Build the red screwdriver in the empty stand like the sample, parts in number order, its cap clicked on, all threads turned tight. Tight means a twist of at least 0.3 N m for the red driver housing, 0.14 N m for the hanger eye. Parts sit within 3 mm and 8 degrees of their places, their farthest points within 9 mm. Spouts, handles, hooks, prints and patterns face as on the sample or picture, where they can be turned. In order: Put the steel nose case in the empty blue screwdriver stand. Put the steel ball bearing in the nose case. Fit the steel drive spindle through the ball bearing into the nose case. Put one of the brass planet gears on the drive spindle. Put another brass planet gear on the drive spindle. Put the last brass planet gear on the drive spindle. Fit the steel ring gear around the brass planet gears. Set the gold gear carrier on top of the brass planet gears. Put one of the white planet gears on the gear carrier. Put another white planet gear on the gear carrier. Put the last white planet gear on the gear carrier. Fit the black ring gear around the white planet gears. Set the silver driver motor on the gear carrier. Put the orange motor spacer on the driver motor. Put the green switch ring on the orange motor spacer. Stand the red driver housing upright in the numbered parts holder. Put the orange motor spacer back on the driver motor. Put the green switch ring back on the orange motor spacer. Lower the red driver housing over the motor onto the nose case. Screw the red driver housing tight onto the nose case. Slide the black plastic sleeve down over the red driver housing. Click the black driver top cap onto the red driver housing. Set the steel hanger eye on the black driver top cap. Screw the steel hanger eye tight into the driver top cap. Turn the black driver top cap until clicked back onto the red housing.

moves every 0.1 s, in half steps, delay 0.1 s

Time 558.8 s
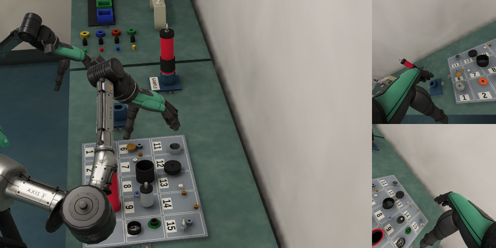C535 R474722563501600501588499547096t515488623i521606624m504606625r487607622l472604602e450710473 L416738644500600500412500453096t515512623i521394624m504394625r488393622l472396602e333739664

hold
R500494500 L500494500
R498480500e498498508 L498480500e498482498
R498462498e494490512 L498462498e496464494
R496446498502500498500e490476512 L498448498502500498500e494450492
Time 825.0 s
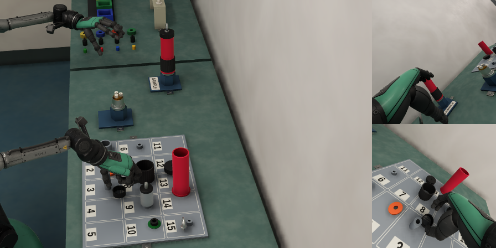C535 R451786587496599513597500525046t515516624i523577626m507578625r490540566l479539560e358723530 L428759745564571469436571530096t515512623i521394624m504394625r488393622l472396602e319728720

hold
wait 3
R496512500
R494526500
R494532500
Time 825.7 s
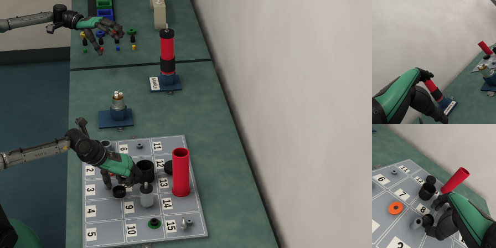C535 R451787588496599513597500524046t515516624i523577626m507578625r490540566l479539560e358723531 L428759745564571469436571530096t515512623i521394624m504394625r488393622l472396602e319728720

R498528500
R500518500
hold
hold
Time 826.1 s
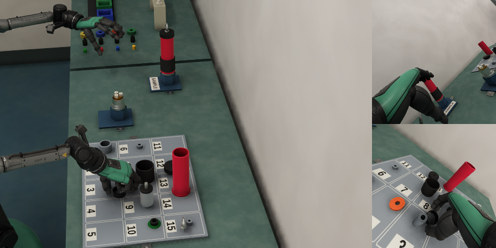C535 R450792588496599513597500525046t515516624i523577626m507578625r490540566l479539560e357725532 L428759745564571469436571530096t515512623i521394624m504394625r488393622l472396602e319728720

hold
Rt500506500i500495500m500495500
hold
Rt500506500i500495500m500495500
Rt500504500i500494500m500495500
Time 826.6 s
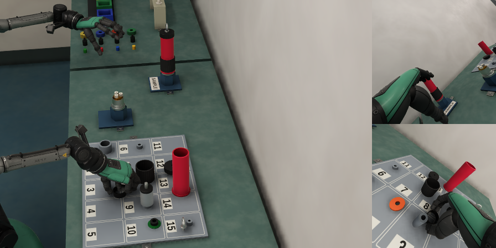C535 R450792588496599513597500524037t515521624i523573626m507573625r490540566l479539560e357725532 L428759745564571469436571530096t515512623i521394624m504394625r488393622l472396602e319728720

Rt500504500i500494500m500495500
Rt500499500i500494500m500500499
Rt500506499i500498499m500498499
Rt501512497i500497498m500496498r500500497l500501498
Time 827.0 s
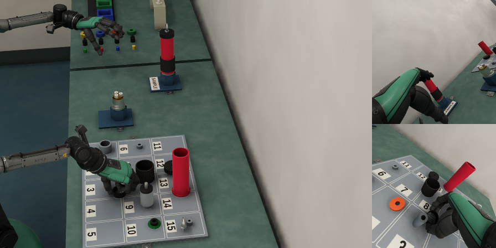C535 R450792588496599513597500524034t515521625i524568626m507571625r490540566l479539560e357725532 L428759745564570469436571530096t515512623i521394624m504394625r488393622l472396602e319728720

Rt501515497i500496499m499494499l501500497
Rt501513497i499495499r500500497l501500497
Ri499493498m500493498r500500497l501501497
Rr500500497l501500497
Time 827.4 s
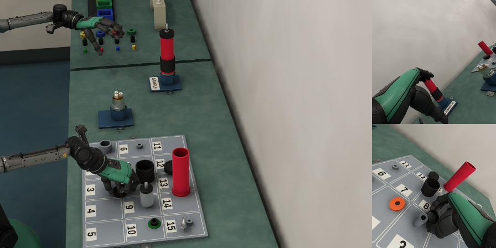C535 R450792588496599513597500524031t515524624i524569625m506571625r490540563l479539557e357725532 L428759745564570469436571530096t515512623i521394624m504394625r488393622l472396602e319728720

Rr500500497l500500498
Rt501513497i499494499r500500497l500500498
Rl500500498
R498490500t501514497r500501498l500501498
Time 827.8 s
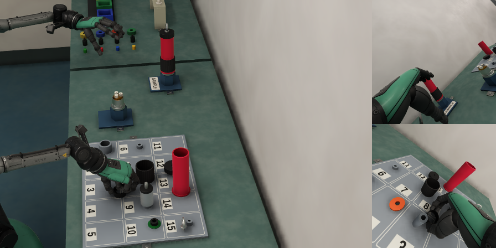C535 R450792588496599513597500524031t515524624i524569625m507571625r490540559l479540553e357725532 L428759745564571469436571530096t515512623i521394624m504394625r488393622l472396602e319728720

R500474500i499493499r500501498
R500458500
R500450500
R498446508500498500500r499501499l500501499
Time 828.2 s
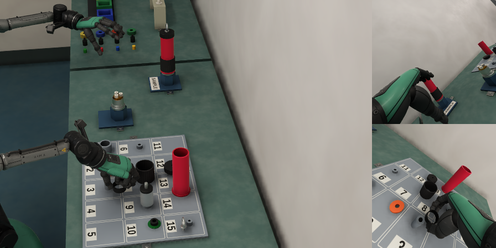C535 R450787588497599513597500524031t515524624i524569626m507571625r490541557l479540552e357724531 L428759745564570469436571530096t515512623i521394624m504394625r488393622l472396602e319728720

R499440520500496500500
R496442546500494500500
R493450578500488500500
R490460604500484500500
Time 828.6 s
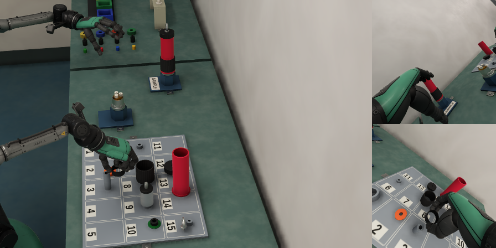C535 R449775594496599513596500527031t515524624i524569626m507571625r490542556l478541551e359722529 L428759745564571469436571530096t515512623i521394624m504394625r488393622l472396602e319728720

R490470612500484500500
R490476614500484500500
R490480614500482500500
R490480614500482500500
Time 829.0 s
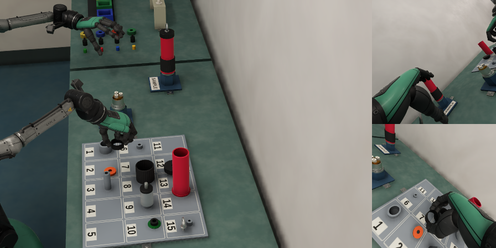C535 R447769617495599512592500539031t515524624i524569626m507571625r490542556l478541551e368726537 L428759745564571469436571530096t515512623i521394624m504394625r488393622l472396602e319728720

R488482615502482500500
R490482614502482500500
R490482614500482500500
R490480614500484500500
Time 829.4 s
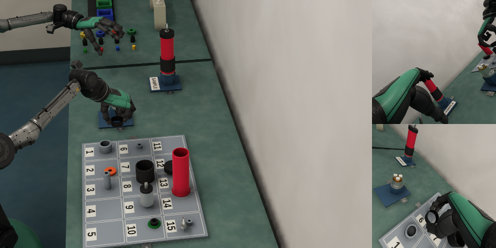C535 R445766641493599511586500550031t515524624i524569626m507571625r490542556l478541551e378732551 L428759745564571469436571530096t515512623i521394624m504394625r488393622l472396602e319728720

R488480615502484500500
R490484614502484500500
R490486612500484500500
R490494610500484500500
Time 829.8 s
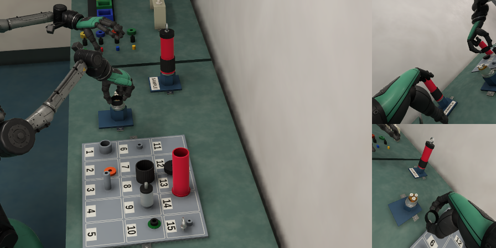C535 R443762665491599510580501560031t515524624i524569626m507571625r490542556l478541551e386734570 L428759745564571469436571530096t515512623i521394624m504394625r488393622l472396602e319728720

R490506608502484500500
R491520586502486500500
R494530550
R497530520
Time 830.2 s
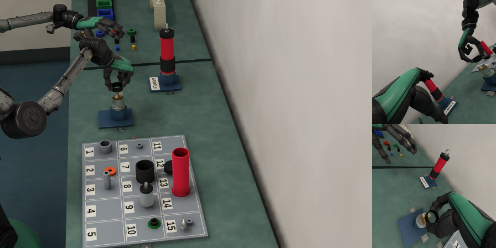C535 R441764684490599509573501568031t515524624i524569626m507571625r490542556l478541551e390733587 L428759745564571469436571530096t515512623i521394624m504394625r488393622l472396602e319728720

R500518504502500500500
hold
hold
hold
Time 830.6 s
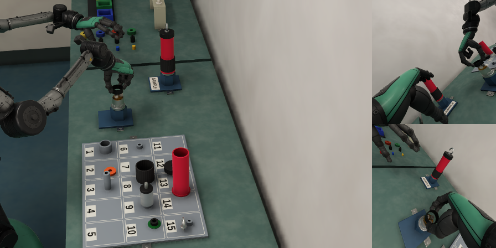C535 R441767686490599510573500569031t515524624i524569626m507570625r490542556l478541551e390733589 L428759745564571469436571530096t515512623i521394624m504394625r488393622l472396602e319728720

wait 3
R500502498
R500506498
R500508500
R500508500
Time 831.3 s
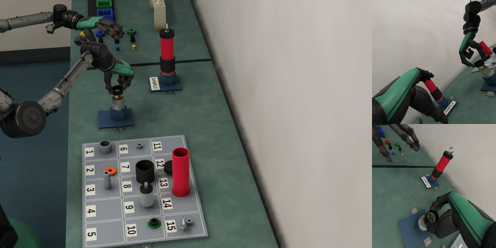C535 R441768686490599510573500568031t515524624i524569626m507570625r490542556l478541551e389734589 L428759745564570469436571530096t515512623i521394624m504394625r488393622l472396602e319728720

R500506500
R500506500
R500504500
hold
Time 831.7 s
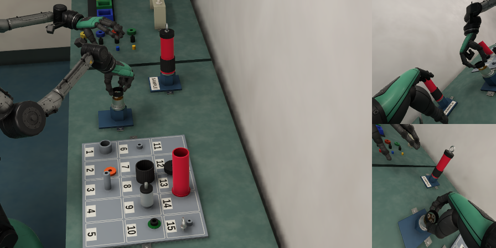C535 R441770686490599510573500568031t515524624i524569626m507570625r490542556l478541551e389734589 L428759745564570469436571530096t515512623i521394624m504394625r488393622l472396602e319728720

hold
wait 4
R500506500
R500510498
R498510496
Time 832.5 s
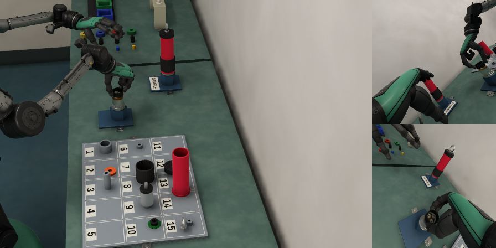C535 R441770686490599510573500568031t515524624i524569626m507570625r490542556l478541551e389734589 L428759745564570469436571530096t515512623i521394624m504394625r488393622l472396602e319728720

R496506496
R496506496
R498506498
hold
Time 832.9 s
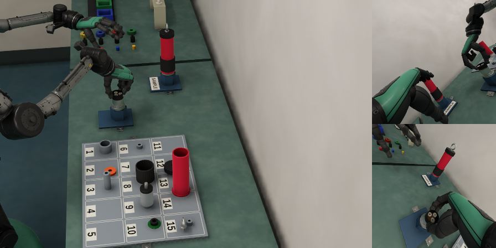C535 R441772685490599510573500568031t515524624i524569626m507571625r490542556l478541551e388734588 L428759745564571469436571530096t515512623i521394624m504394625r488393622l472396602e319728720

Rt502514497i499493498m500492498r500501499
hold
hold
hold
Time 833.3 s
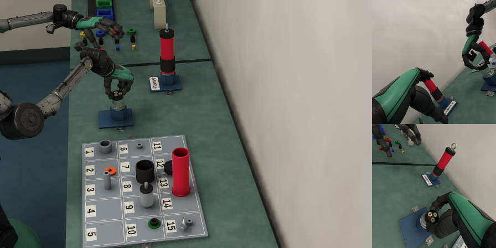C535 R441772685490599510573500568031t516523624i524568625m507570625r490543556l478541551e388734588 L428759745564571469436571530096t515512623i521394624m504394625r488393622l472396602e319728720

hold
hold
Rt500507499i499497499m500497499
Rt500501500i500500501m500499500
Rt500499500i500501500m500501500
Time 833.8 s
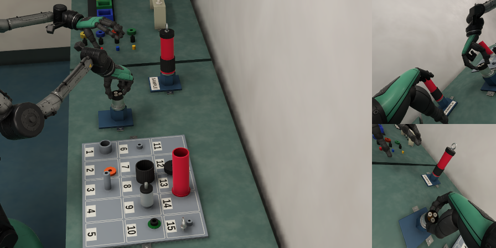C535 R441772685490599510573500568031t516523624i524569625m507570625r490543556l478541551e388734588 L428759745564571469436571530096t515512623i521394624m504394625r488393622l472396602e319728720

Rt500499500i500501500m500502500
Rt500498500i500502500m500502500
Rt500498500i500503500m500503500
Rt500495500i500506500m500505500r500499504l500500502
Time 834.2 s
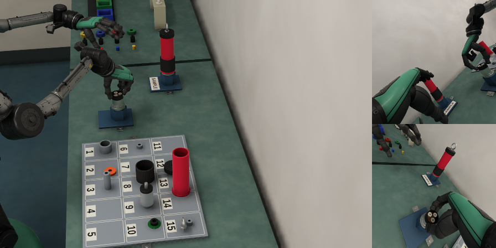C535 R441772685490599510573500568036t516521624i524571626m507572625r490543556l478541551e388734588 L428759745564571469436571530096t515512623i521394624m504394625r488393622l472396602e319728720

Rl500499503
Rt499497500r500498506l501498506
Rr500499504l500499503
Ri500501500r500500504l500500502
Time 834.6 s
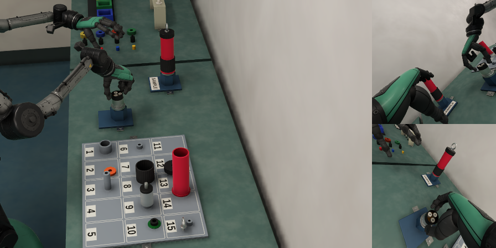C535 R441772685490599510573500568045t516516625i524576626m507577625r490541560l478540554e388734588 L428759745564570469436571530096t515512623i521394624m504394625r488393622l472396602e319728720

Rr500501503l500500502
Rr500500502
Rr500500502
Rr500499501l501500501
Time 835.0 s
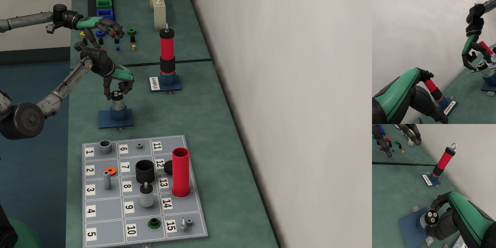C535 R441772685490599510573500568046t515516625i524577626m507577625r490541565l478540558e388734588 L428759745564571469436571530096t515512623i521394624m504394625r488393622l472396602e319728720

R500490500r500499501l501500501
R500470500
R503452486500502498500l500499501
R511442460498506498500
R519450429496510500500l500500501
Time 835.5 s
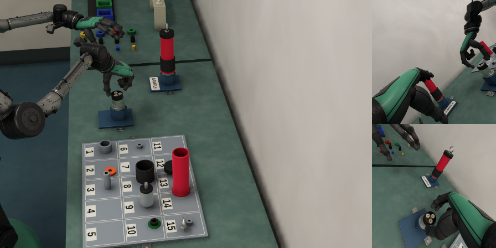C535 R441767684491599510573500568046t515516625i524577626m507577625r490540566l479539559e389734588 L428759745564570469436571530096t515512623i521394624m504394625r488393622l472396602e319728720

R524466405496514500500
R528484393496518500500
R528494389496518498500
R530498391494518498500
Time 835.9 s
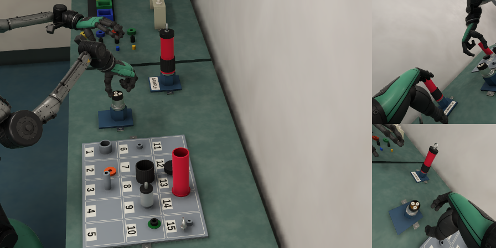C535 R446760667492599509579501561046t515516625i524577626m507577625r490540566l479539560e389733575 L428759745564570469436571530096t515512623i521394624m504394625r488393622l472396602e319728720

R530500391494518498500e491484422
R528500391496518500500
R528500389496516500500
R528500391496516498500
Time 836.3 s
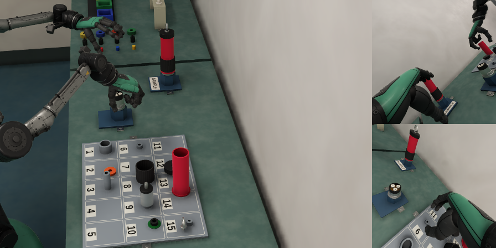C535 R452760644494600507587502550046t515516625i524577626m507577625r490540566l479539560e386731559 L428759745564570469436571530096t515512623i521394624m504394625r488393622l472396602e319728720

R530500391494518498500
R530502391494518498500
R530500391496518498500
R528500391496518498500
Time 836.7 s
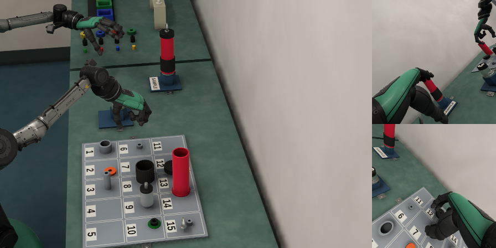C535 R458760621496600504592502539046t515516625i524577626m507577625r490540566l479539560e382726546 L428759745564570469436571530096t515512623i521394624m504394625r488393622l472396602e319728720

R528500391496518498500
R528502391496518498500
R530506393496518496500
R528514395496518496500
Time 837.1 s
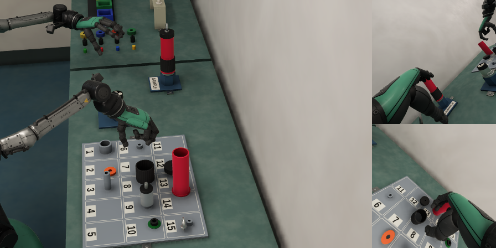C535 R464760598498600503596501527046t515516625i524577626m507577625r490540566l479539560e376721536 L428759745564570469436571530096t515512623i521394624m504394625r488393622l472396602e319728720

R526524401496516498500
R521532421496512498500
R512538454498508498500
R503532482
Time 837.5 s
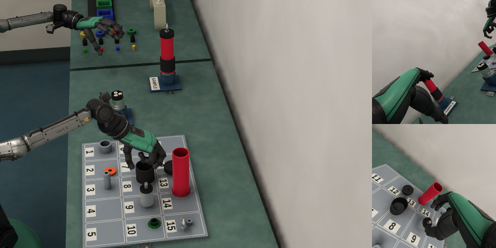C535 R469765579500600501599500516046t515516625i524577626m507577625r490540566l479539560e371719531 L428759745564570469436571530096t515512623i521394624m504394625r488393622l472396602e319728720

R500516496
hold
hold
hold
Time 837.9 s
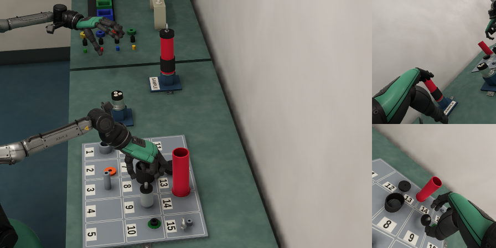C535 R470769576500600500599500514046t515516625i524577626m507577625r490540566l479539560e370720532 L428759745564570469436571530096t515512623i521394624m504394625r488393622l472396602e319728720

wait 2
R504516498
R506532496
R504546496
R502548498
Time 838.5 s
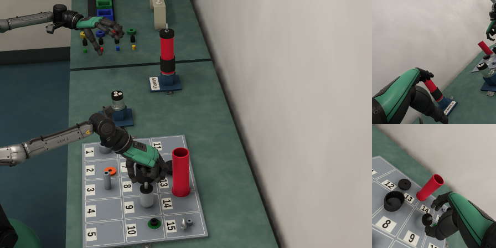C535 R470773576500600500599500514046t515516625i524577626m507577625r490540566l479539560e370721532 L428759745564571469436571530096t515512623i521394624m504394625r488393622l472396602e319728720

R500546500
R500536500
R498520500
hold
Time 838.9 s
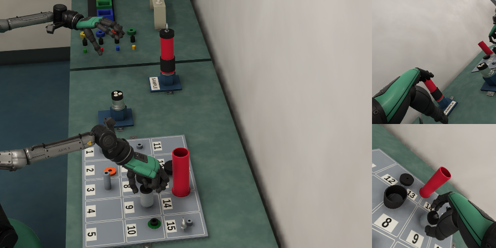C535 R470782576500600500599500514046t515516625i524577626m507577625r490540566l479539560e370724535 L428759745564571469436571530096t515512623i521394624m504394625r488393622l472396602e319728720

R500500500
hold
Rt500503500i500497500m499497500
Rt500505500i500494500m499495500
Rt500505500i500494500m500495500
Rt500505500i500494500m500495500
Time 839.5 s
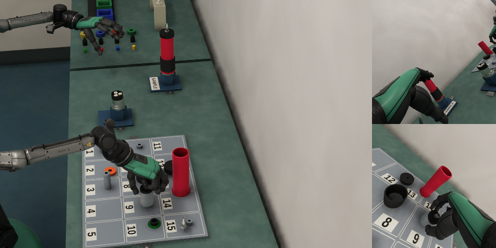C535 R470782575500600500599500514041t515518625i524574626m506575625r490540566l479539560e370724535 L428759745564571469436571530096t515512623i521394624m504394625r488393622l472396602e319728720

Rt500505500i500494500m500495500
Rt500505500i500494500m500495500
Rt500500499i500493500m500499500
Rt501509498i499496498m500496498r500500499l500500499
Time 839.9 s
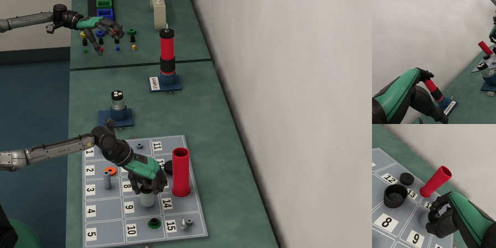C535 R470782576500600500599500514031t515522625i524567626m506569626r490540566l479539560e370724535 L428759745564571469436571530096t515512623i521394624m504394625r488393622l472396602e319728720

Rt501518495i499493497m500493497r500500497l501500497
Rt502523494i499492497m500492497
Rt502521495m500491497r500500497l501501497
Ri498491498r500500497
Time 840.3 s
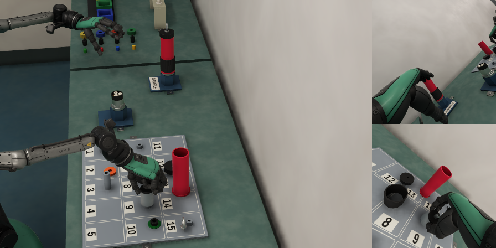C535 R470782575500600500599500514029t515524624i524566625m506569625r490540564l479539557e370724535 L428759745564571469436571530096t515512623i521394624m504394625r488393622l472396602e319728720

Rr500500497l500500498
Rt502521494i498490497m499490496r500500497l500500498
Ri499489497l500500498
R500496500t502522494r500501497l500501498
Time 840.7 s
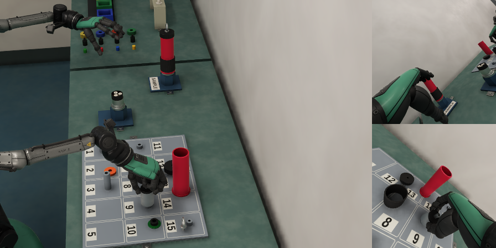C535 R470782575500600500599500514028t515524624i523566625m506569625r490540560l479540555e370724535 L428759745564571469436571530096t515512623i521394624m504394625r488393622l472396602e319728720

R500482500m500489497l500501498
R500464502l500501498
R498448506
R495442516500498502500m500489496r500501499l500501499
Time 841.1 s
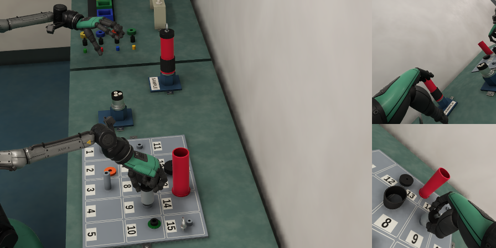C535 R471779576501600500599499514028t515524624i524566625m506569625r490541557l478541552e370723534 L428759745564571469436571530096t515512623i521394624m504394625r488393622l472396602e319728720

R486440545498492502500
R479442577498488500500
R474454599500484500500r499502499
R472462605502482500500
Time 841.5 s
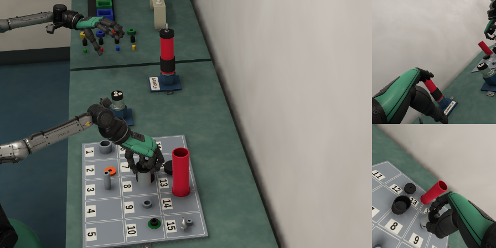C535 R468768584500600499598500519028t515524624i524566625m506569625r490541556l478542551e372721534 L428759745564571469436571530096t515512623i521394624m504394625r488393622l472396602e319728720

R470470607502482500500
R470472609500484500500
R470474609500482500500
R470474609500482500500
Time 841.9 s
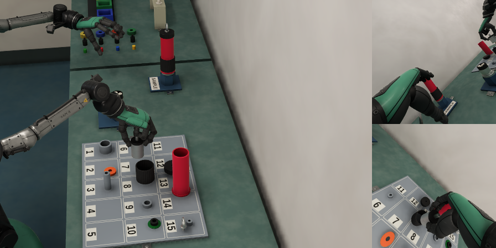C535 R462761606500600500595500530028t515524624i524566625m506569625r490543556l478542551e378724540 L428759745564571469436571530096t515512623i521394624m504394625r488393622l472396602e319728720

R470476607502482500500
R470474609502482500500
R470474609502482500500
R470474609500484500500
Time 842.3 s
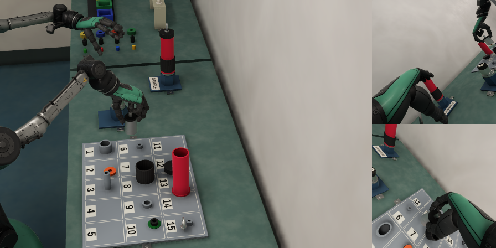C535 R456756628500600500591500542028t515524624i524566625m506569625r490543556l478542551e385728551 L428759745564571469436571530096t515512623i521394624m504394625r488393622l472396602e319728720

R470476609500484500500
R470476607500482500500
R470476607502482500500
R470476607502482500500
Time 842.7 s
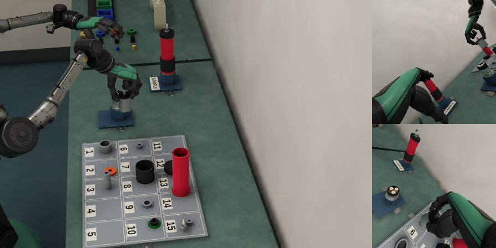C535 R450751651500600499585500553028t515524624i524566625m506569625r490543556l478542551e391730567 L428759745564571469436571530096t515512623i521394624m504394625r488393622l472396602e319728720

R470482609502482500500
R472492607502484500500
R474514599502484500500
R477534583500486500500
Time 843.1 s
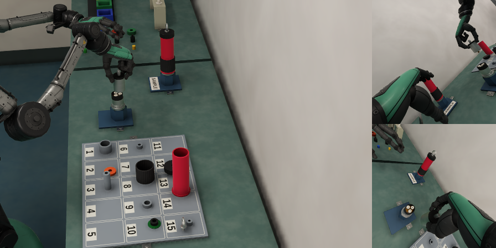C535 R444748673500600500577500563028t515524624i524566625m506569625r490543556l478542551e394730584 L428759745564571469436571530096t515512623i521394624m504394625r488393622l472396602e319728720

R484546551
R493542520
R498528502502500500500
hold
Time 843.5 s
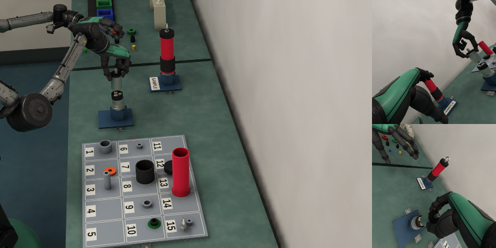C535 R441756685500600499573500568028t515524624i524566625m506569625r490543556l478542551e393730592 L428759745564571469436571530096t515512623i521394624m504394625r488393622l472396602e319728720

hold
hold
hold
hold
hold
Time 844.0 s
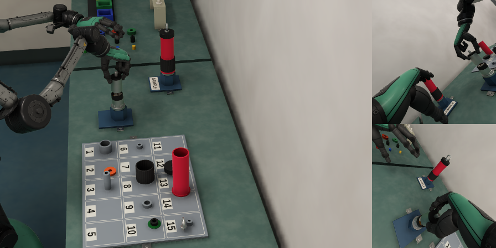C535 R441758685500600500573500568028t515524624i524566625m506569625r490543556l478542551e393731591 L428759745564571469436571530096t515512623i521394624m504394625r488393622l472396602e319728720

R498500500498500496500
R496502500498500494500
R496506500498500494500
R498508500
R498506500
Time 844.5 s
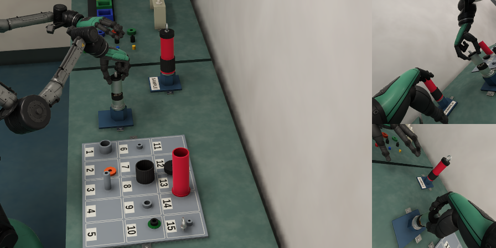C535 R441759685503600499573499568028t515524624i524566625m506569625r490543556l478542551e392731591 L428759745564571469436571530096t515512623i521394624m504394625r488393622l472396602e319728720

hold
R500498500
hold
hold
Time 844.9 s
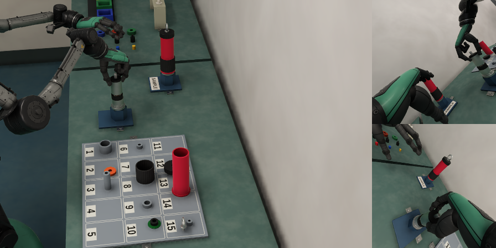C535 R440760685503600499573498568028t515524624i524566625m506569625r490543556l478542551e392731591 L428759745564571469436571530096t515512623i521394624m504394625r488393622l472396602e319728720

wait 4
R500502500
R500506500
R500506500
hold
